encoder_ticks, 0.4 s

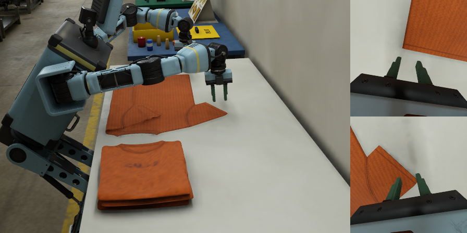R joints 137 6 -98 39 100 -90 -57, 706 -112 859, 7 0 -100, 100 0 7, 38. L joints -18 133 45 79 119 -82 -70, 584 396 860, -5 -1 -100, -100 1 5, 40. Torso joints 251. Base. Camera 469 -1871 1584, 2 91 -41, 100 -4 -3
3603,2112,928,2495,3187,1023,1403,38,1847,3565,2560,2950,3400,1121,1248,40,251,0,0,2048

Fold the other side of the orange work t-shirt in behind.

3590,2112,935,2427,3186,993,1332,35,1856,3572,2564,3011,3386,1167,1315,36,251,0,0,2048
